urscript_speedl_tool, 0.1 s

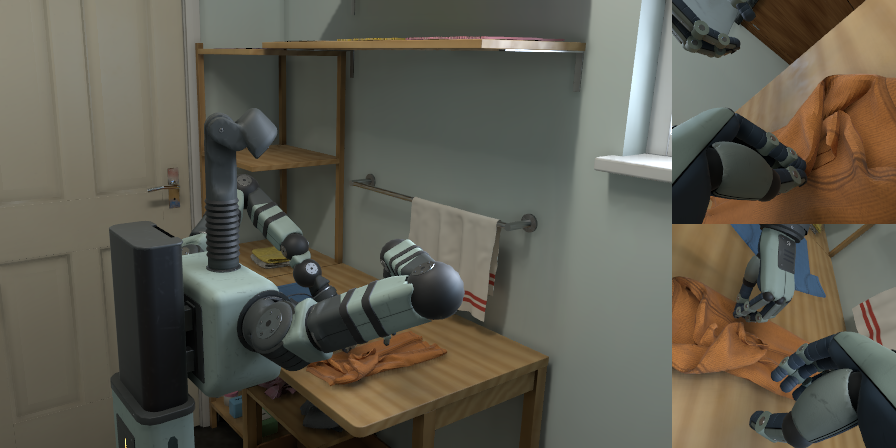R 116 599 1333, 1 100 -1, -7 1 100, 30, tips 12 18 105, 18 61 105, 3 61 105, -11 61 102. L 33 681 1446, 10 99 -6, -87 11 47, 0, tips 12 -36 105, 18 -43 106, 3 -43 105, -11 -42 102. Base. Camera 726, 0 25 97, 100 -1 0

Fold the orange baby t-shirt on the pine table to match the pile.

speedl(in_tool([0.000, 0.000, 0.000, 0.00, 0.00, 0.00]), a=5) # right
rq_move(161) # right
set_thumb([0.000, 0.000, 0.000]) # right
set_index([0.000, 0.000, 0.000]) # right
set_middle([0.000, 0.000, 0.000]) # right
set_ring([0.000, 0.000, 0.000]) # right
speedl(in_tool([0.006, -0.019, -0.026, -0.12, 0.01, -0.04]), a=5) # left
rq_move(255) # left
set_thumb([0.000, 0.033, 0.012]) # left
set_index([0.002, -0.030, 0.003]) # left
set_middle([-0.004, -0.009, 0.004]) # left
set_ring([0.000, -0.015, 0.000]) # left
set_base([0.000, 0.000, 0.00])
